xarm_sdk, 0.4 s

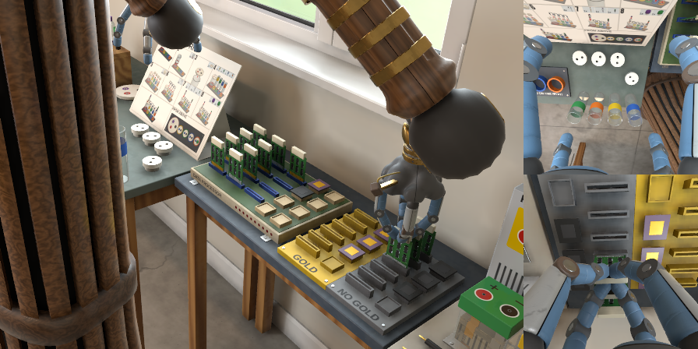R 478 -442 80, 0 -1 -100, 91 42 0, 9, tips 0 -15 176, 12 -3 176, -2 14 177, -13 3 176. L 597 346 297, 3 2 -100, 49 -87 0, 195, tips 0 110 179, 110 0 179, 0 -110 179, -110 0 179. Base. Camera -545 -709 791, 74 45 -50, 55 -84 5
right.set_servo_cartesian([478.1, -441.6, 80.4, -179.9, 0.4, 114.6])
right.set_gripper_position(40)
right.move_thumb(0.0, -15.3, 176.1)
right.move_index(12.4, -3.5, 175.9)
right.move_middle(-2.1, 13.5, 176.7)
right.move_ring(-13.5, 2.5, 176.4)
left.set_servo_cartesian([597.0, 345.9, 297.1, -180.0, -2.0, 29.1])
left.set_gripper_position(850)
left.move_thumb(0.0, 109.8, 178.8)
left.move_index(109.8, 0.0, 178.8)
left.move_middle(0.0, -109.8, 178.8)
left.move_ring(-109.8, 0.1, 178.8)
base.move(0.0, 0.0, 0.0)

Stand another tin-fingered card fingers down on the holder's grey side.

right.set_servo_cartesian([477.7, -441.2, 74.6, -179.9, 0.4, 114.6])
right.set_gripper_position(0)
right.move_thumb(-2.0, 11.4, 156.4)
right.move_index(-20.5, 19.4, 148.1)
right.move_middle(6.9, -25.5, 143.7)
right.move_ring(24.4, -17.7, 142.6)
left.set_servo_cartesian([596.9, 345.9, 297.2, -180.0, -2.0, 29.1])
